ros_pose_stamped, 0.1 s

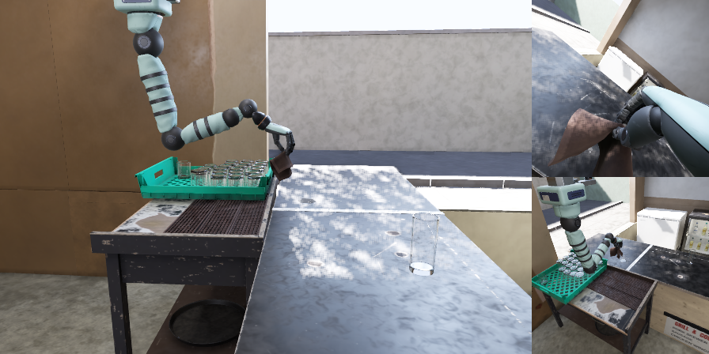R 533 51 207, 20 2 -98, 98 7 21, 0, tips 15 41 123, 21 56 124, 5 54 126, -11 50 122, -29 51 109. Base. Camera 580 -1613 479, -8 97 -22, 100 8 0
pose: {position: {x: 0.5329, y: 0.0507, z: 0.2068}, orientation: {x: 0.679, y: 0.727, z: 0.077, w: 0.069}}
gripper: {position: 0.0000}
thumb: {thumb_x: 0.0147, thumb_y: 0.0414, thumb_z: 0.1235}
index: {index_x: 0.0213, index_y: 0.0562, index_z: 0.1243}
middle: {middle_x: 0.0050, middle_y: 0.0535, middle_z: 0.1262}
ring: {ring_x: -0.0110, ring_y: 0.0499, ring_z: 0.1218}
little: {little_x: -0.0288, little_y: 0.0506, little_z: 0.1092}
base: {forward: 0.0000, left: 0.0000, turn_left: 0.000}

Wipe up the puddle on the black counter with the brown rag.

pose: {position: {x: 0.5323, y: 0.0508, z: 0.2065}, orientation: {x: 0.679, y: 0.727, z: 0.077, w: 0.069}}
gripper: {position: 0.0005}
thumb: {thumb_x: 0.0214, thumb_y: 0.0811, thumb_z: 0.0982}
index: {index_x: 0.0193, index_y: 0.0368, index_z: 0.1151}
middle: {middle_x: 0.0050, middle_y: 0.0378, middle_z: 0.1181}
ring: {ring_x: -0.0110, ring_y: 0.0505, ring_z: 0.1209}
little: {little_x: -0.0290, little_y: 0.0505, little_z: 0.1092}
base: {forward: 0.0089, left: -0.0028, turn_left: 0.000}
